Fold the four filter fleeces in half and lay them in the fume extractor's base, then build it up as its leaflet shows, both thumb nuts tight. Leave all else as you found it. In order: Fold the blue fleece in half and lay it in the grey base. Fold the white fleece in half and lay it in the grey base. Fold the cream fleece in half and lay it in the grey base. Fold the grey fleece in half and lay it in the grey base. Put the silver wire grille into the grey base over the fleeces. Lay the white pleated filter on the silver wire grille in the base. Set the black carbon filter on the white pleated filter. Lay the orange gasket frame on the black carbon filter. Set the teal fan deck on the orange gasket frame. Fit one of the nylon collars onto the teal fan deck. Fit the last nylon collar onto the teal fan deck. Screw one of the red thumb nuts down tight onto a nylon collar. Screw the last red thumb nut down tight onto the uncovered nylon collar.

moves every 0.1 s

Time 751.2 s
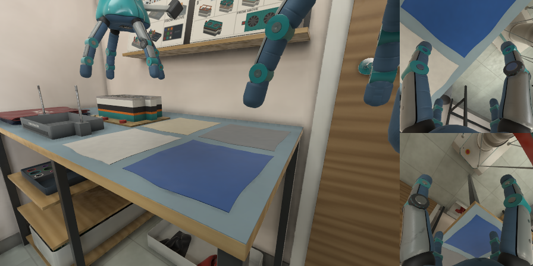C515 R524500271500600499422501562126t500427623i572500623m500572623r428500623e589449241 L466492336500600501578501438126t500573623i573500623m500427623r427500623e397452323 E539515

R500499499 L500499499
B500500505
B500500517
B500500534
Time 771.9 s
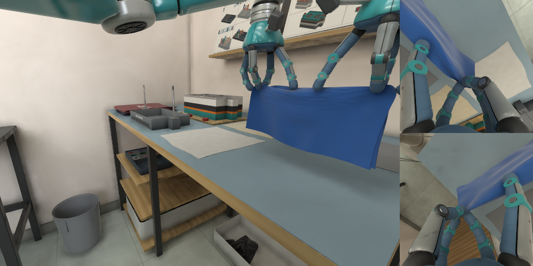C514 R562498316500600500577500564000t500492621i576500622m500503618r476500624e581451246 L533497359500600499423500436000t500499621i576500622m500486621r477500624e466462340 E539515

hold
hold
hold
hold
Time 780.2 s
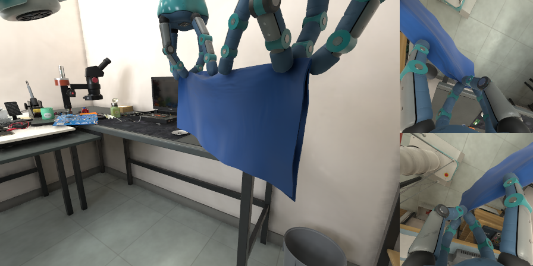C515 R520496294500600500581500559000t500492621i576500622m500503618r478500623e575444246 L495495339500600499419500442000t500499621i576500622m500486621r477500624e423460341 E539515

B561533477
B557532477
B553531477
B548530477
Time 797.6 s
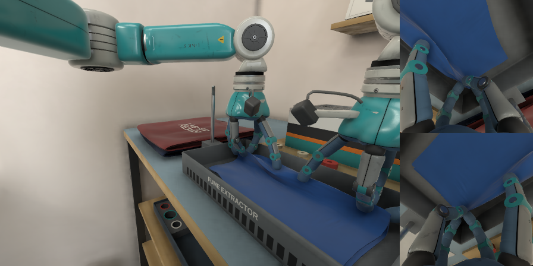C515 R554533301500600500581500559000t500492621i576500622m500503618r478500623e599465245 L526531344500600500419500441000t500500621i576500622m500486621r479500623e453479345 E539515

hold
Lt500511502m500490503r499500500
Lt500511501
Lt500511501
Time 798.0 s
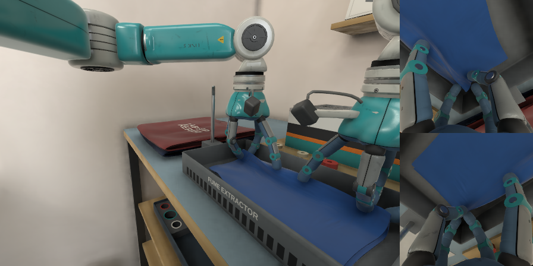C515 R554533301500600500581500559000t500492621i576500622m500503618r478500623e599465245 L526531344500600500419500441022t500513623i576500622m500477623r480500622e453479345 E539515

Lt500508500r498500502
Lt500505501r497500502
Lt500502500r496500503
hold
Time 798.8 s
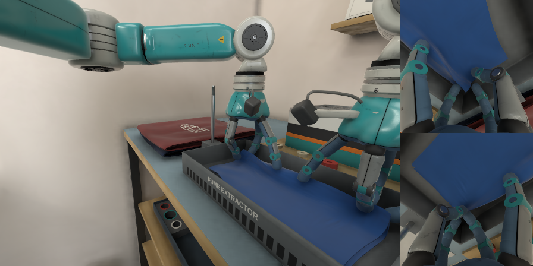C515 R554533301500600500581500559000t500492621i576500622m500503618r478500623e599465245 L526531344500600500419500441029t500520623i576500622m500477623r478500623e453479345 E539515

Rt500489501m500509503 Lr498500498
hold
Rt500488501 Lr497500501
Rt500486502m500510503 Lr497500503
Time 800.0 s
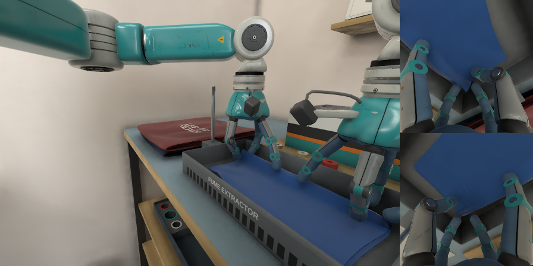C515 R554533301500600500581500559033t500472623i576500622m500519624r478500623e599465245 L526531344500600500419500441029t500520623i576500622m500477623r479500624e453479345 E539515

Rm500511502
R501495501m500509501 L502495500
R500489500m500508500 L504489501
R502482500m500505499 L507482502
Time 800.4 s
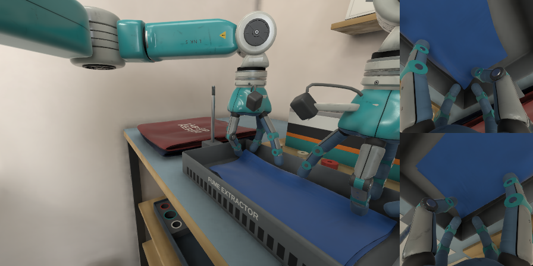C515 R554530301500600500581500559039t500472623i576500622m500524624r478500623e599464245 L527529344500600500419500441029t500520623i576500622m500477623r479500623e454478345 E539515

R503476500m500500499e500485498 L509477502e505495499
R504473502m500495499 L510474503e509485499
R504472502m500494500 L509474503
R504472501m500495500 L507472503
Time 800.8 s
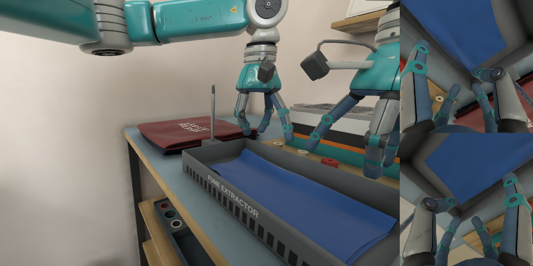C514 R550520298500600500582500557036t500472623i576500622m500522623r478500623e592458239 L526519343500600500418500443029t500520623i576500622m500477623r479500623e454472343 E539515

R503471500 L505471501
R501472499 L502471500
R501472499 L501471499
R502471499 L501471499
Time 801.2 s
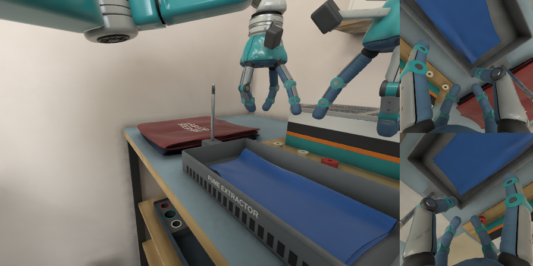C514 R551509298500600500582500557033t500472623i576500622m500519623r478500623e592452238 L528508343500600500418500443029t500520623i576500622m500477623r479500623e457466342 E539515

R502471499e497483497 L501471499
R501471499 L502471499
R501472499 L501471499
R501477499 L501476499e503482496
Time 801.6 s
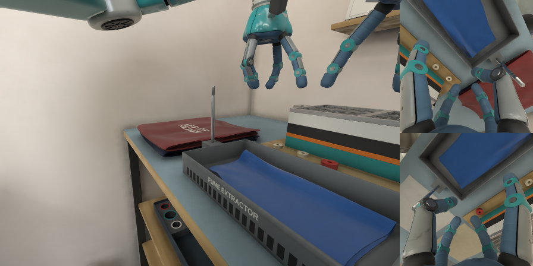C515 R557497302500600500581500559033t500472623i576500622m500519623r478500623e598446241 L533496346500600500419500441029t500520623i576500622m500477623r479500623e463460343 E539515

R501481499 L501481499e500482496
R500488498 L500488500
L499494500
hold
hold
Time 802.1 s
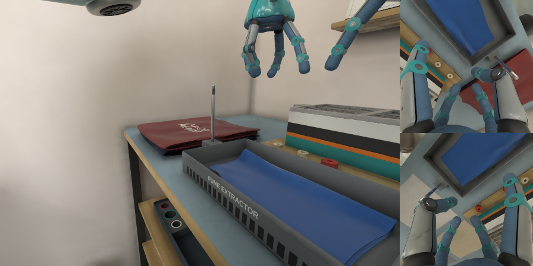C514 R553492298500600500582500557033t500472623i576500622m500519623r478500623e590444236 L529491343500600500418500443029t500520623i576500622m500477623r479500623e459455340 E539515

hold
hold
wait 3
R505499491t500501500i516500490m500508500r459500503 L502499495t500507500i515500491m500496500r458500503
R510499482r425500485 L505499489r425500485
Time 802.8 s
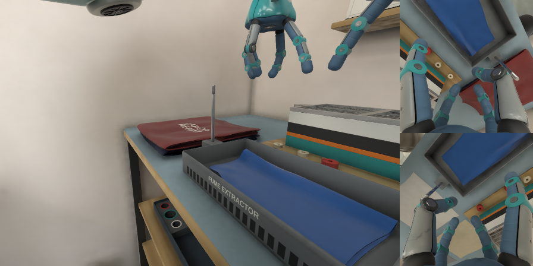C516 R556496299500600500581500559035t500472623i582500619m500521623r462500628e595447239 L530494344500600500419500441034t500523623i582500619m500475623r462500628e460459341 E539515

R517499472r431500483 L510498481m500497500
R521499465500501499500i510500492 L513498476500501500500i510500492
R522500462500503499500i507500495r485500489e528495467 L516498470500503500500i508500494
R521501461500505500500i505500496r494500495 L518498466500505500500
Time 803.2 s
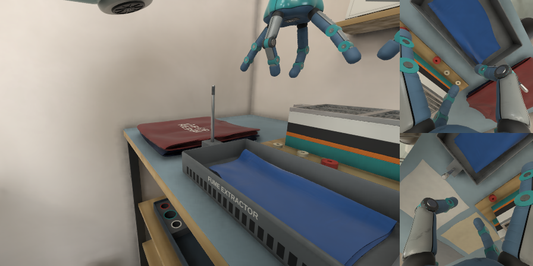C514 R561493283501600500583499555040t500473623i594500610m500526623r406500610e603443223 L534491333500600500417500445039t500527623i593500611m500473623r406500610e465455338 E539515

R521501460500506500500 L520498463500506500500
R522502460499507500500 L520499461500507500500
R521502461499507500500 L521499461500507499500
R520501461500507500500 L520498461500507499500
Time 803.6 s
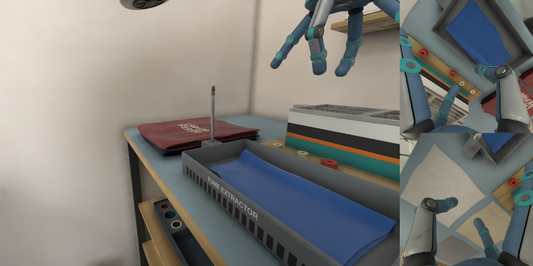C515 R578494268500600500588500548040t500473623i596500609m500527623r404500608e620443212 L549491318500600500412500452039t500527623i597500608m500473623r404500608e479454335 E539515

R521501461500506500500 L520498461500506500500
R522502460500506500500 L521498461500506500500
R521502460500507500500e510500453 L521499461500507500500
R521502461500507500500e506500453 L520499461500507500500
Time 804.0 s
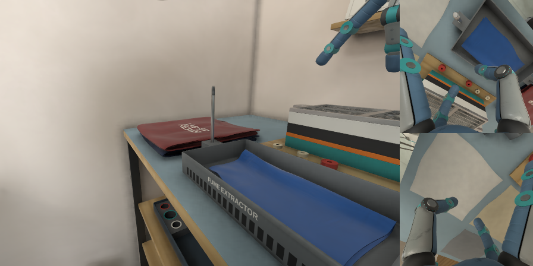C515 R587495251500600501592500539040t500473623i596500609m500527623r404500608e626443192 L558491301500600500408500461039t500527623i597500608m500473623r404500608e491453328 E539515

R521502461499507500500e503501453 L520498461500507500500
R521502460499507500500 L520499462500506499500
R521502461500506500500 L520499462500506499500
R519504463500506500500 L519501462500506500500
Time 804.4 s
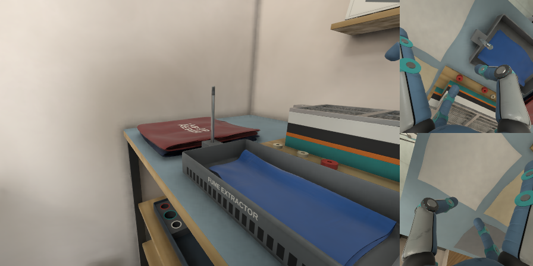C515 R595496236500600501595500531040t500473623i596500609m500527623r404500608e626445170 L566491287500600500405500469039t500527623i597500608m500473623r404500608e503452317 E539515

R513510469499505500500 L515509465500505500500
R507517477499503499500 L511518469500503499500
R500524486 L506527474
R495529491 L503533476500501500500
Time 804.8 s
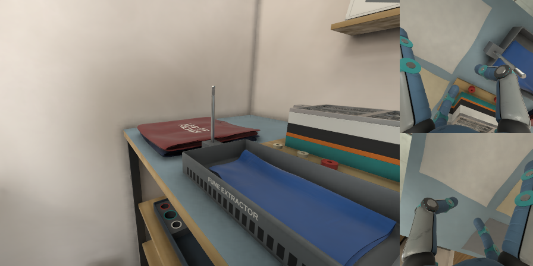C515 R599504226500600500597500526040t500473623i596500609m500527623r404500608e625447158 L572498274500600500403500474039t500527623i597500608m500473623r404500608e510455309 E539515

R493532494 L501537478
R493532496 L501537482
R495526499 L500531489
R498520500 L500524494
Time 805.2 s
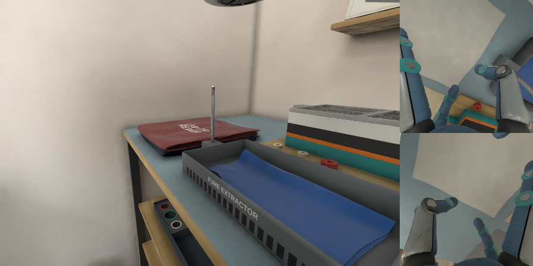C515 R597519224500600499597500526040t500473623i596500609m500527623r404500608e626452160 L573515266500600500403500474039t500527623i597500608m500473623r404500608e513463307 E539515

R499517501e505514505 L500521496
R499517501e508528503 L500520497
R499517501e508532502 L500520498
R499516500 L501519498
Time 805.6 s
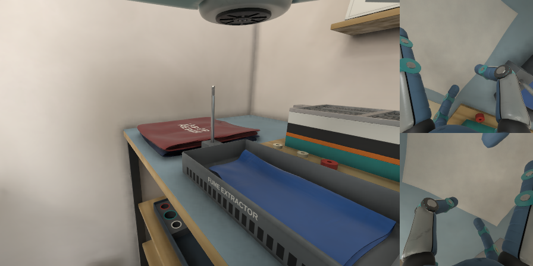C515 R596526225500600499597500526040t500473623i596500609m500527623r404500608e629461161 L573524265500600500403500475039t500527623i597500608m500473623r404500608e514469306 E539515

R498509500 L500512498
R499502500
hold
hold
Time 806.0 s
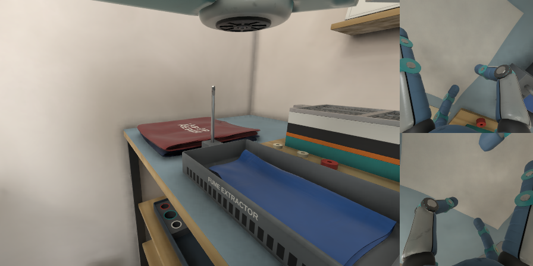C515 R596528225500600500597500526040t500473623i596500609m500527623r404500608e630463162 L573527265500600500403500475039t500527623i597500608m500473623r404500608e514471306 E539515

R499500499 L499499500
R499504499 L499504500
R499510499 L500510500
R499517499 L500517499
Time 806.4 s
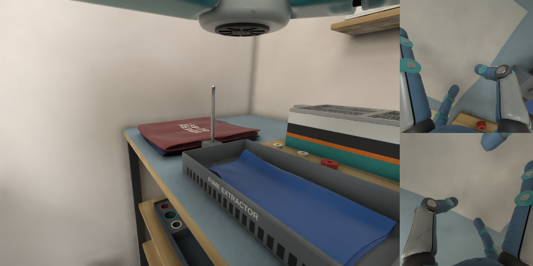C515 R596532225500600500597500526040t500473623i596500609m500527623r404500608e630465162 L573530265500600500403500475039t500527623i597500608m500473623r404500608e514472306 E539515

R499520498 L499521499
R499518498 L499519499
R499514499 L499514499
R500508499 L500508499
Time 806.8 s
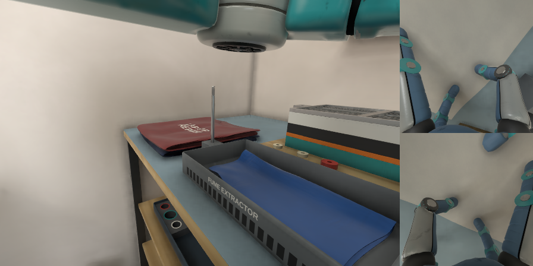C515 R596539224500600500597500526040t500473623i596500609m500527623r404500608e630469163 L573537265500600500403500474039t500527623i597500608m500474623r404500608e514476306 E539515

R500505499 L499505499
R501503499 L500504499
R501502499 L500503500
L500502499
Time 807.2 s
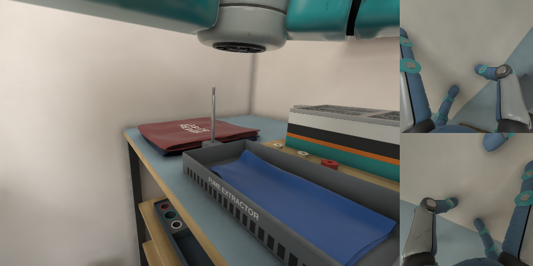C515 R596539224500600500597500526040t500473623i596500609m500527623r404500608e631469163 L573537265500600500403500474039t500527623i597500608m500474623r404500608e514476306 E539515

R500501499 Lt500496499i499500501m500505499r502500502
Lt500493498i495500504m500510497r504500503
Rm500499500 Li493500505r505500504
L499501500i494500505r505500504
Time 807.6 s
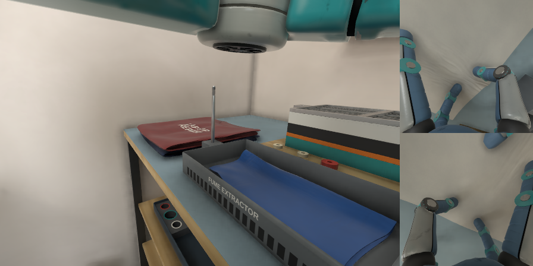C515 R596538224500600500597500526040t500474623i596500609m500527623r404500608e631469163 L573538265500600500403500475029t500523621i593500612m500480621r407500611e514476305 E539515

Lt500498500i495500504m500502500r505500504
Rt500499501 Lt500506502i506500495m500491503r496500497
Lt500507503i506500495
Rt500503501m500495500 Lt500501502m500499502r494500495
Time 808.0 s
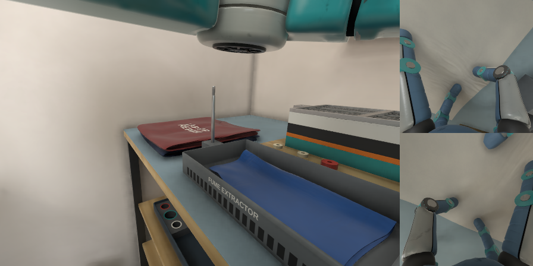C515 R596538224500600500597500526040t500474623i596500609m500527623r404500608e631469163 L573538265500600500403500474031t500523622i594500610m500478621r406500610e514476305 E539515

Rt500504500 Lt500499502
Rt500505500m500495500 L500501500t500498501
Rt500501500m500495500 L500502500t500496501m500503501
R502501500m500495500 Lt500495500m500504500
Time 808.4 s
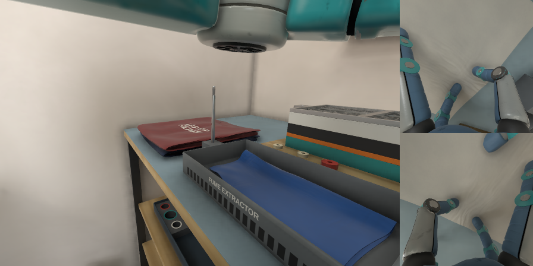C515 R596538224500600500597500526034t500475623i596500609m500523623r404500608e631469163 L573537265500600500403500474029t500522623i596500609m500479623r404500608e514476306 E539515

Rm500494500 L500502500t500499500
Rm500494500 Lt500501500m500505500
R501501499m500494500 L501501500m500505500
Rm500494499
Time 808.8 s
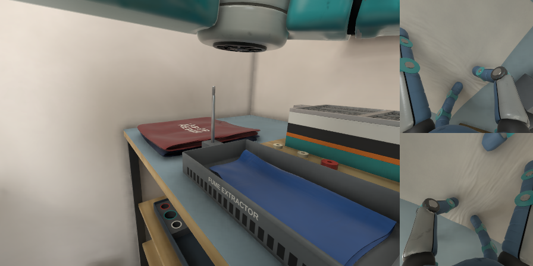C515 R596538224500600500597500526031t500474624i596500609m500518624r404500608e631469163 L573537265500600500403500474026t500522624i596500609m500483623r404500608e514476305 E539515

R500501499m500493499 Lm500505500
Rm500493499 L499502500m500505500
Lm500506500
Rm500495500 L499501500t500498499m500502499
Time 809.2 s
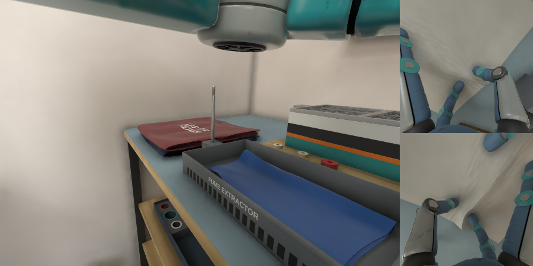C515 R596538224500600500597500526024t500475623i596500609m500512623r404500608e631469163 L573537265500600500403500474023t500523624i596500609m500486624r404500608e514476306 E539515

Rm500495500 Lt500489495i498500501m500514492r502500502
Rm500495500 Lt500479490i496500503m500525483r504500503
Rm500495500 L500501500t500475486i495500504m500530476r505500504
Rm500495500 Lt500484490i495500504m500521483r505500504
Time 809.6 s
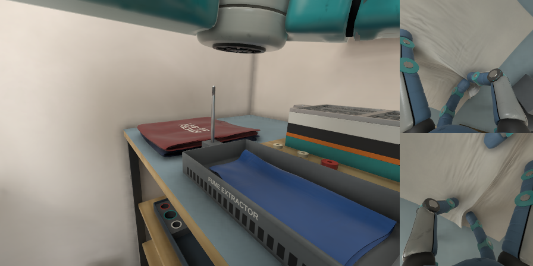C515 R596538224500600500597500526019t500475624i596500609m500507623r404500608e630469163 L573538265500600500403500474000t500511619i592500612m500498617r408500611e514476305 E539515

Rm500494501 L500500499t500486491i495500504m500519485r505500504
Rm500493502 L500501499i495500504r505500504
Rm500493501 L500502500i494500504r506500504
Rt500510496i498500501m500487491r501500502 Lt500485491i494500504m500520485r506500504
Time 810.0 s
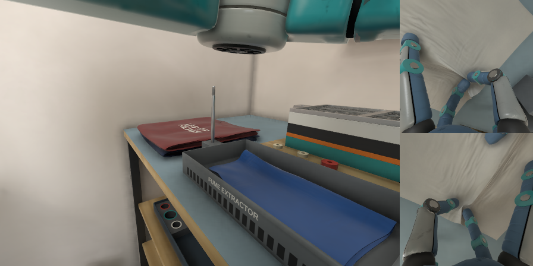C515 R596538225501600500597499526012t500476623i596500609m500501626r404500608e630469163 L573538265500600500403500474000t500511619i587500616m500499616r412500615e514477305 E539515

R499503498500500501500t500520491i495500504m500475478r503500503 Li494500504r506500504
R499501498t500503500i501500500m500502501r500500501 L499502499i494500503m500520484r506500503
Rt500501500m500499500 Lt500483490i495500503m500520484r506500503
R500501499t500510495i499500501m500486491r501500500 Li496500502r505500503
